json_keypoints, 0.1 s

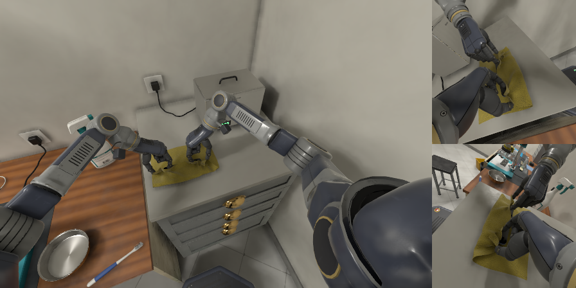R 519 -111 931, -21 -1 -98, 9 100 -3, 26, tips 15 19 124, 15 76 125, 6 44 70, -10 40 64, -21 39 58. L 525 38 930, -21 2 -98, -8 100 3, 26, tips 15 -19 125, 15 -75 126, 7 -44 70, -10 -41 62, -21 -39 57. Base. Head -20 49. Camera 107 -27 1496, 61 -22 -76, -34 -94 0
{"right": {"points": [543.6, -110.2, 1048.3, 516.8, -133.8, 931.5, 521.0, -88.3, 930.3], "thumb": [14.9, 19.0, 124.5], "index": [15.2, 75.8, 125.4], "middle": [5.9, 43.6, 69.9], "ring": [-9.9, 39.9, 63.6], "little": [-21.2, 38.8, 57.6]}, "left": {"points": [549.9, 35.9, 1047.3, 523.0, 60.8, 930.7, 526.5, 15.1, 929.2], "thumb": [15.0, -18.8, 124.7], "index": [15.2, -75.4, 125.7], "middle": [6.6, -44.0, 69.9], "ring": [-9.9, -40.7, 61.9], "little": [-21.2, -38.8, 57.4]}, "base": [0.0, 0.0, 0.000], "head": [-0.349, 0.855]}

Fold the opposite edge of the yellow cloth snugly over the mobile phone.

{"right": {"points": [551.8, -114.7, 1048.0, 524.7, -140.0, 931.2, 529.3, -91.2, 929.9], "thumb": [14.8, 16.3, 124.5], "index": [15.2, 77.2, 125.3], "middle": [6.0, 43.5, 74.4], "ring": [-9.9, 40.4, 65.9], "little": [-21.0, 38.8, 59.3]}, "left": {"points": [557.9, 40.1, 1047.0, 530.9, 67.0, 930.5, 534.6, 17.4, 928.8], "thumb": [15.2, -15.2, 124.8], "index": [15.0, -78.3, 125.7], "middle": [6.6, -43.1, 73.8], "ring": [-9.9, -40.7, 63.3], "little": [-21.0, -39.2, 58.7]}, "base": [0.1, 0.0, 0.000]}
